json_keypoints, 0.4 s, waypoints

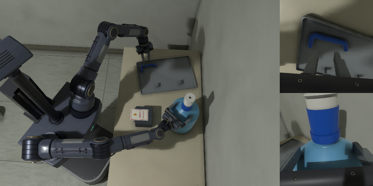R 602 402 235, 27 94 -20, 96 -28 0, 110. L 195 687 83, 31 -26 -92, 60 80 -2, 31. Base. Camera 667 -158 1565, -23 36 -90, 86 51 -2
{"right": {"points": [569.0, 288.9, 259.2, 539.3, 419.8, 235.0, 664.2, 383.8, 235.5]}, "left": {"points": [158.0, 718.2, 193.3, 210.6, 707.8, 82.9, 179.6, 667.0, 83.9]}, "base": [0.0, 0.0, 0.000]}

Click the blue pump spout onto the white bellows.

{"right": {"points": [569.4, 289.2, 259.6, 539.6, 420.1, 235.2, 664.5, 384.1, 235.6]}, "left": {"points": [197.6, 722.1, 200.2, 240.3, 733.3, 85.2, 218.9, 681.9, 85.6]}, "base": [0.1, -0.3, -0.001]}
